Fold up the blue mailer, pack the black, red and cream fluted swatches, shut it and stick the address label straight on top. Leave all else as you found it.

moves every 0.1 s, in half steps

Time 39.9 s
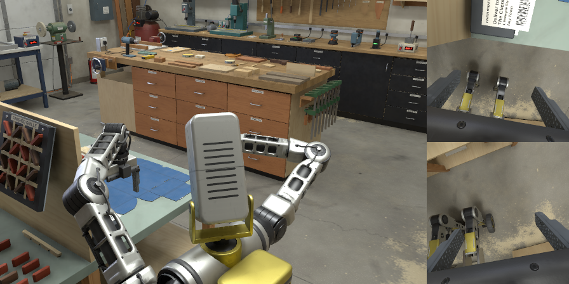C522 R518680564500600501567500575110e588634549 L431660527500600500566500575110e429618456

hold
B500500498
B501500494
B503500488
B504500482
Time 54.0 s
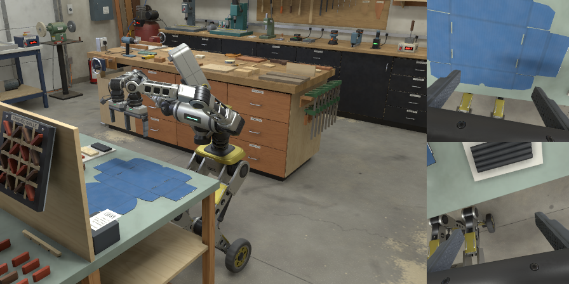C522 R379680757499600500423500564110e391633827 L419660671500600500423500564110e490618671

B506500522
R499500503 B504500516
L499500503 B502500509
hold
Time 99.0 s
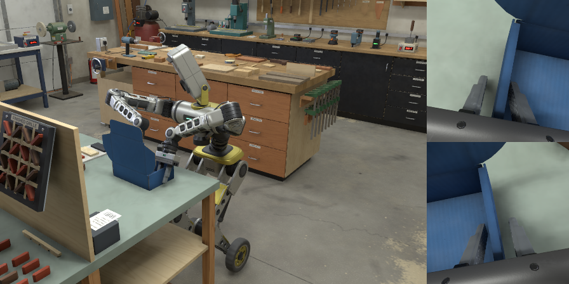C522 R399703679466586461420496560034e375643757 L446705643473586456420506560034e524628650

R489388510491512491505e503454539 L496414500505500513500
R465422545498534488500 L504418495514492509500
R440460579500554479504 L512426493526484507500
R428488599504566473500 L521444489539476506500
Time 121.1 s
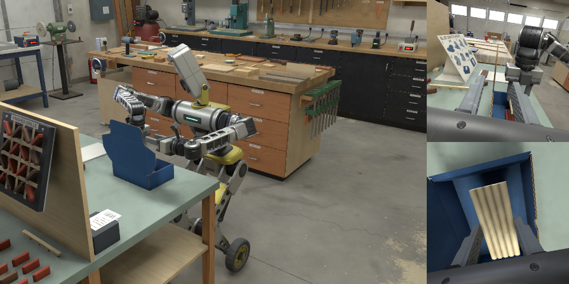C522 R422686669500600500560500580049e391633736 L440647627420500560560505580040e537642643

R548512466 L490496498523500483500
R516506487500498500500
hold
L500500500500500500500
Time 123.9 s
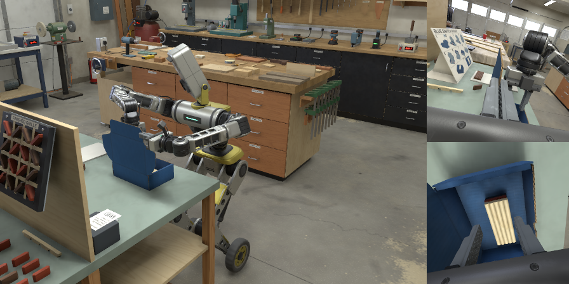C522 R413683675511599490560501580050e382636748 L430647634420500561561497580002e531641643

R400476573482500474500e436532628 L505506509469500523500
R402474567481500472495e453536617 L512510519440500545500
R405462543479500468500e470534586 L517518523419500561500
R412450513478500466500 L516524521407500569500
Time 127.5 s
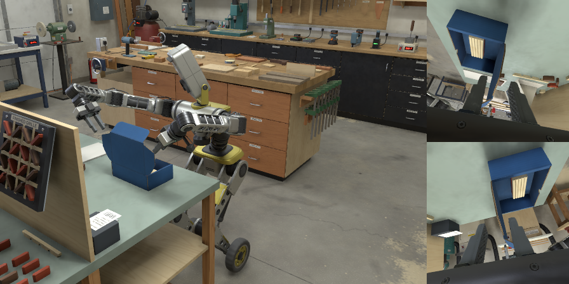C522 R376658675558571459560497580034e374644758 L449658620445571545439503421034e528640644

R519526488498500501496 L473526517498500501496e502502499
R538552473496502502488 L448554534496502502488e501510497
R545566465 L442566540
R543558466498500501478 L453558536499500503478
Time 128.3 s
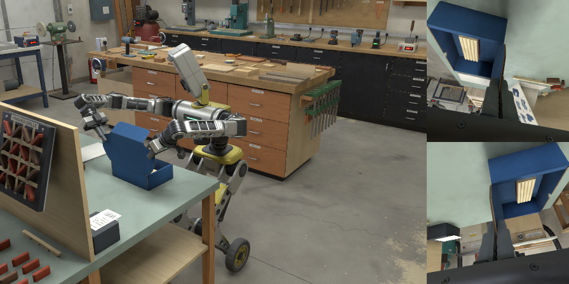C522 R384669669556570456562500579002e372649760 L439669627443571543440500420002e528642643

R520520492502530499500 L488522515501470497500
R524522494503558501500 L491524521501442497500
R529524499504570500500e493474576 L492524527501428497500
R529524496505572497500e504460559 L489524526503428496500e557452527
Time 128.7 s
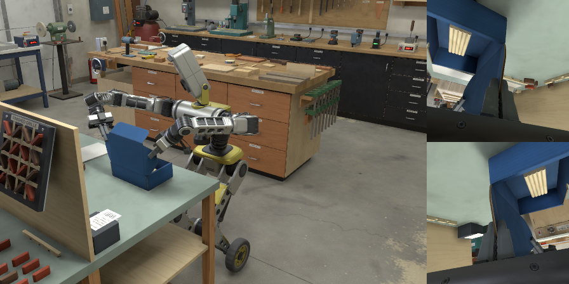C522 R385669670536570438586501551002e370647774 L439669628431570519472499404002e542639645

R529524496505570497500e511454537 L489522526504430495500
R529522496507564496500 L489522526503434494500
R527522495507560496500 L487520523503438494500e475404551
R524522494507560496500 L486520521505440493500e451390566
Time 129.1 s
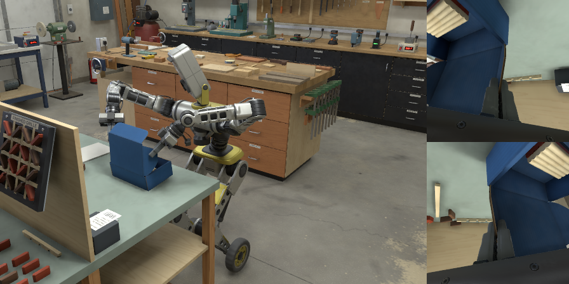C522 R388669670500569427600501501002e373637780 L439669632430569482524499403002e547623655

R524522494509560495500 L488520520506440495500e427390581
R520522492509560495500e527458439 L486520516504438495500e410404590
R518522491507562496500e522478425 L487520514504438495500e406432579
R515522490506566495500e529482413 L488518511504434495500e410468547
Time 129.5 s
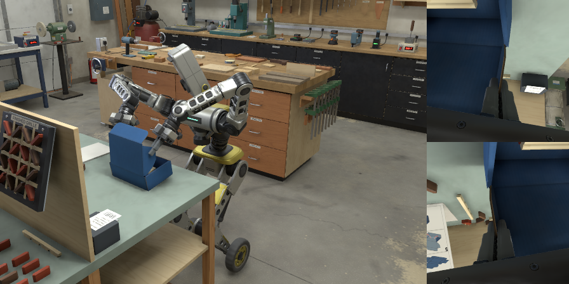C522 R392669669468569435590500456002e378627770 L437670635445569453565500424002e531602674

R514520488506578495500 L484518508504420495500e403500513
R512520489506574495500 L485518506504424495500e414526478
R501518497507516496500 L496516497504486495500e499550430
R490516507507450496500 L511514490504550495500e588560409
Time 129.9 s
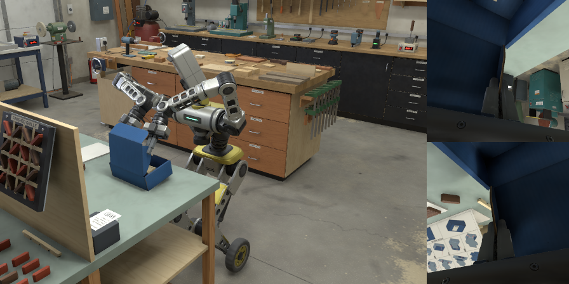C522 R394669668447569451567499426002e386622755 L434670637467569436589500454002e519605671

R488514511505422497500 L513512486506576495500e613562418
R488514507504424495500 L510512488504576495500e601574429
R490514503504432495526 L505512488505568497526e578588434
R497514499503458496500 L502512495504542498500e543564457
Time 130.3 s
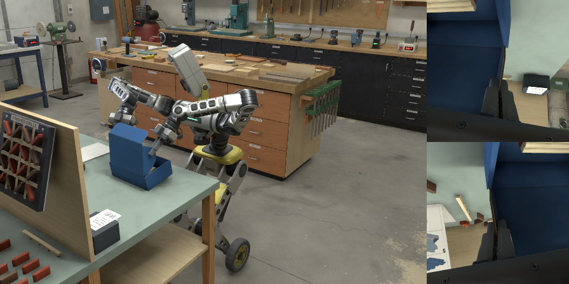C522 R392670670479571433595500470017e375632773 L437670635440571462553500415007e541620655

hold
hold
R498490510500494500508 L509492500501506502508
R494466535500474500500 L535468502503526501500
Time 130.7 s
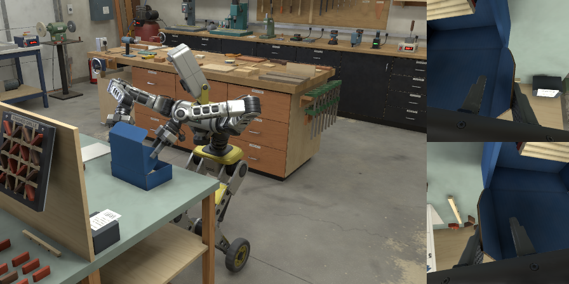C522 R391671670484571431597500478036e374634775 L438671634438571468546500411036e544623653

R490442557499454498509 L559442505502546499509
R481440558496440497500 L561438495501560502500e569570484
R470456538494432497500 L543456482501566506500e538574478
R471478506487428493500 L515480472506570515500e501566472
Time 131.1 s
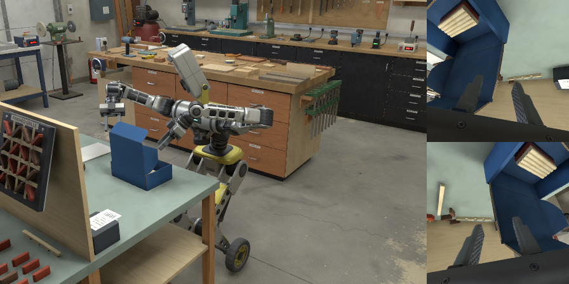C522 R387659681514569429598498517045e371641788 L449660633429570495508502400045e557636650

R480494483481426490504 L491496475507574521504e467554468
R483508473479426486500 L478508475509576525500e436548464
R484510470477428487500 L474512480509572525500
R488510473477436487500 L477512483508564523500
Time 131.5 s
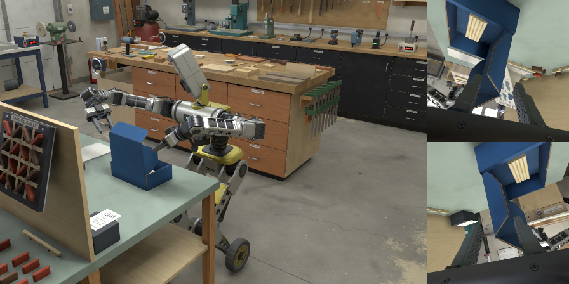C522 R383660676556557439576496565049e369650777 L446660628427557539456505410049e545646643

R489508479480444488500 L482510482506554520500
R489506483486456491500 L487506484505544518500
R493504490491476496500 L493504490503526510500
R498502496497492499500
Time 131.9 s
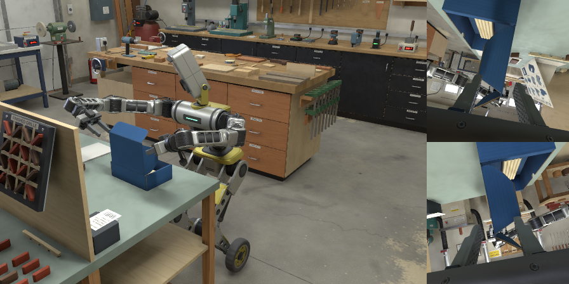C522 R381661672576546455551499586049e371654760 L442662625438547563430501429049e526651641

hold
R500500500
hold
hold
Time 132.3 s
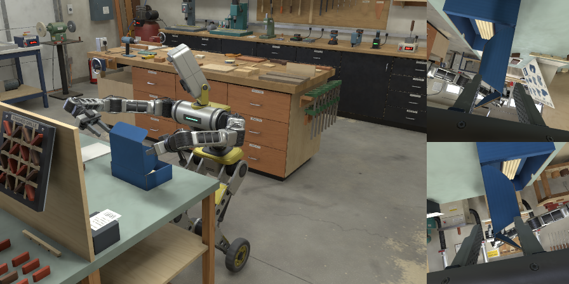C522 R381661673576546455551499586049e372654759 L443661625438547563429501429049e526651641

R505500493500496500500 L485500506500506500500
R515500481502490499500 L464500512502516499500
R529502478502486499500 L458502527502520499500
R541502483500484500500 L466502538502520499500
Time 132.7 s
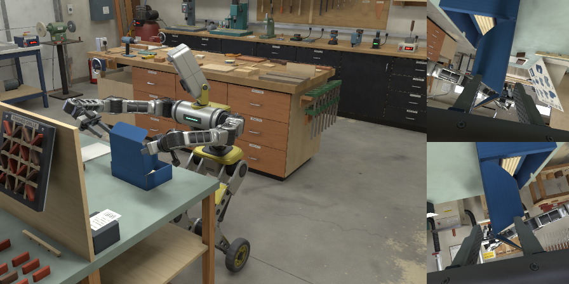C522 R384661670579546461545498589049e374653753 L437661628444547568423502436049e515651643

R544502486500486500500 L476504540500516500500
R540506481500490500497 L473508535500510500497
R531514490495496503500 L484514526496504505500
R522522507487498509500 L500522522487500509497
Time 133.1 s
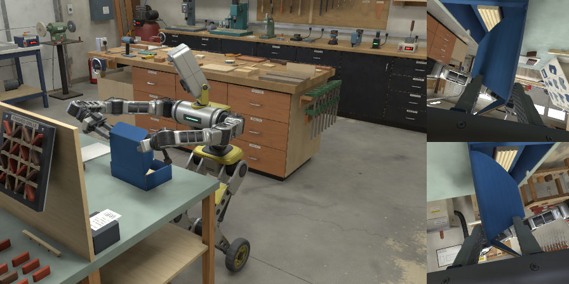C522 R393662667582546466538500592046e375654750 L432662635450546573418501443046e512651643

R518528522476500519500 L517528523475498517500
R523532531467502527500 L526530532467498527500e613506488
R528534537457502534500e472516601 L531534538458500536500
R529540539452500539497e480516603 L531540538452502539500
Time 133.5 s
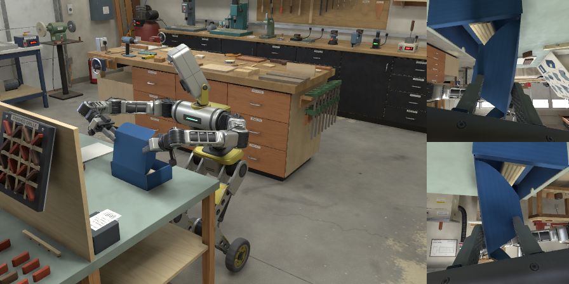C522 R397668673572552454536528589046e369658767 L437669641439552560421472445044e533653641

R529548534451500539500 L528548535449502540500
R526554527449500540500 L523552531449500540500
R520556521449500540500 L516554526449500540500
R516556517449500540500 L510556519449502540500
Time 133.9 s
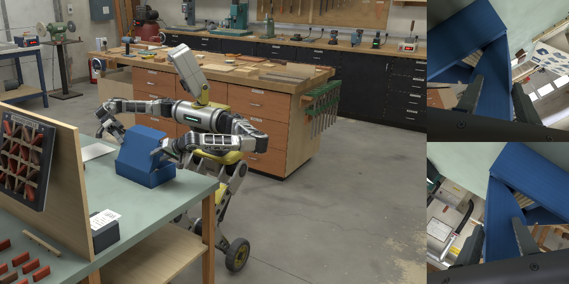C522 R402679679556550434522568570044e368664786 L442679647424550541436433463044e553660643

R510542511462500531500 L507542512461502529500
R506520503 L504520507482500514500
R502506499
hold
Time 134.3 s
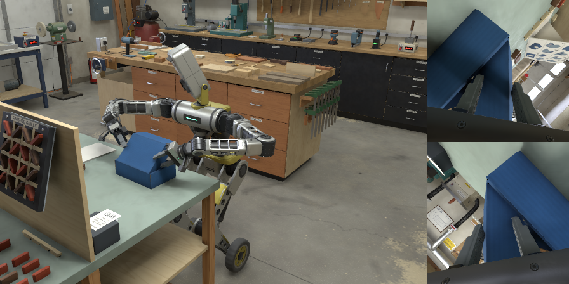C522 R403684680550546426511581557044e368667792 L443684649417546532446419476044e559664645

R500500500500500500512
R485494515505502497500 L500500500493510490500
R463482537515508494505 L503502496483526477500
R465468545532516488500 L504502495483526477500
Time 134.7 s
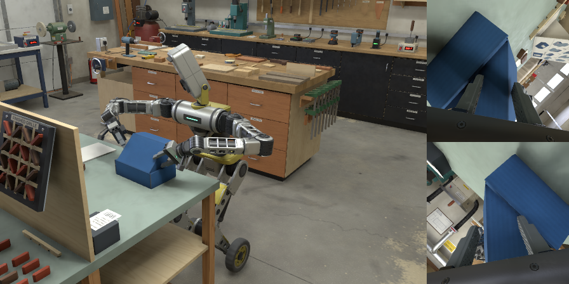C522 R400683684549548427514578561059e369666796 L443684648424553536439422486044e556662644

R491458539551526480503 L504502498492514489500
R515454528562532476500e498448474
R524454524565534477500e497442461
R529454521566536479500
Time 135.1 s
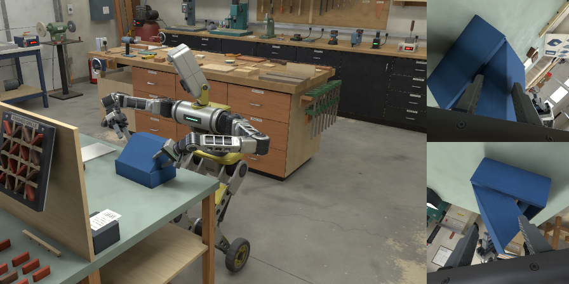C522 R401674691544568441539544581062e369656792 L444684648428558539435425492044e553661643

R538452516568538483504
R556458500561534495500
R574468477547526512500
R585478455533518528500e543412389
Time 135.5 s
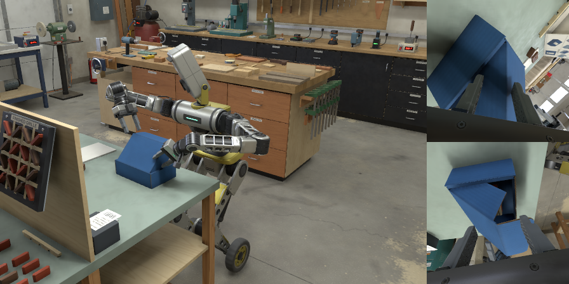C522 R412665691535587465560508580066e371641775 L444684648428558539435425492044e553661643

R587486445521510536500e560412387
R577506448513504534500
R559532458509502527500 L502502499499500498510
R536534474505500518500 L514498484505492493500
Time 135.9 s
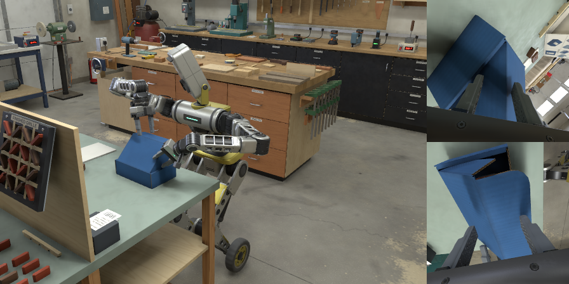C522 R428666681511596475562513578066e383627754 L444684648429558539434425492053e553661643

R517518489 L534492457516482487505
L533488447527466479500
L510490454540452468500e496468502
R499502498500500500500 L490492464547442460500e475462495
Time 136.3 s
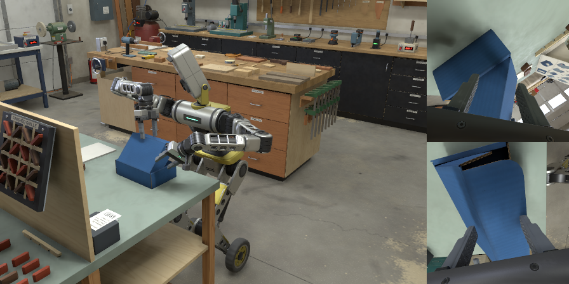C522 R430668679508597476561514578066e385627751 L449683639430563534429440463058e555658644

L481494469548440459503e465464494
L482496471548438459500
L482496471548438459500
R500500500 L482496474548438459500
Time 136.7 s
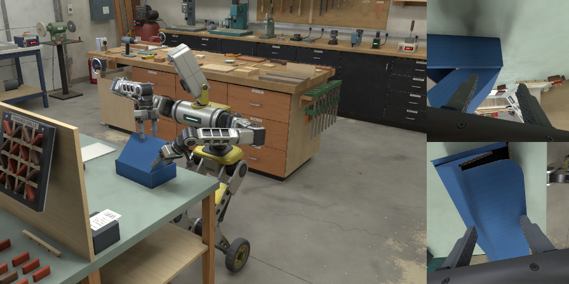C522 R430668679508597476561514578066e385627751 L445682633437572528443482420061e547650643

L482498474548438459505
L481496476548438459500
L478496480546436458505
L473500487543436457500
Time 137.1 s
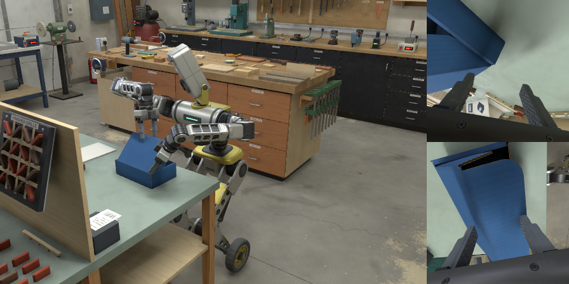C522 R430668679508597476561514578066e385627751 L441681628448580529486525404071e535644643

L469502493540434456512e429466510
L457508509529432456500
L443514530515432451514
L431524550503436449500
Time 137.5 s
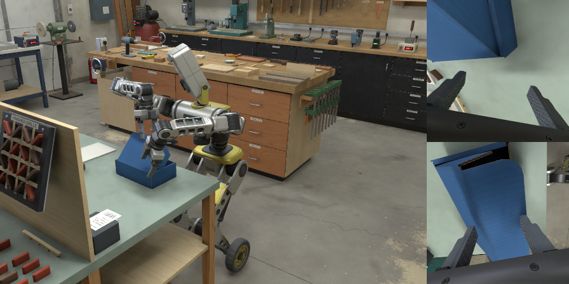C522 R430668679508597476561514578066e385627751 L432683630463589525542540419097e518637646

L424530562493440447503
L439548557489454458500
L467568540493472474500
L490564519496486488500
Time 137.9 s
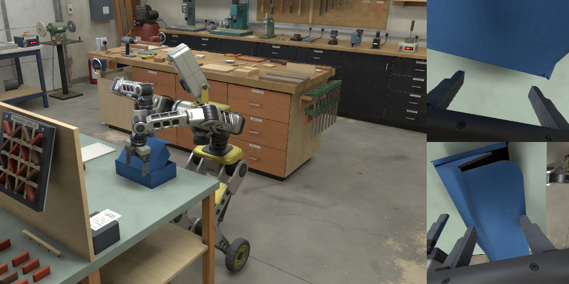C522 R430668679508597476561514578066e385627751 L420692641485598511576519438100e497634655

L497532508
hold
hold
hold
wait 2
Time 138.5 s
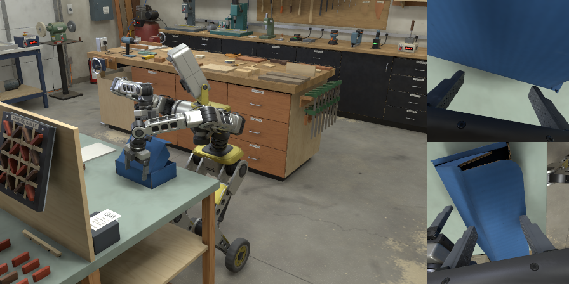C522 R430668679508597476561514578066e385627751 L420696642486599510577517439100e496635655

hold
L505506504
R502504499 L509512509
R505522502495502503500 L509510509
R509538504490502507496 L505506506
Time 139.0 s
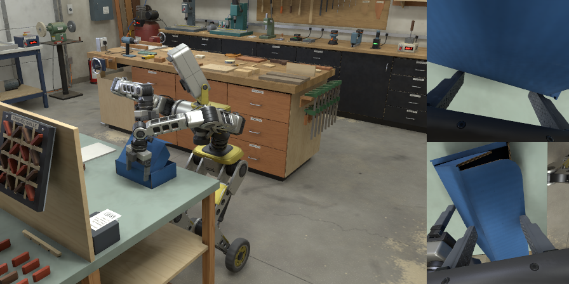C522 R431670679507596475561516577066e385627751 L421698643486599510577517439100e498634654

R504536503486500512500
R497526495482500514495
R493520490481500515500
R492520489479500516500
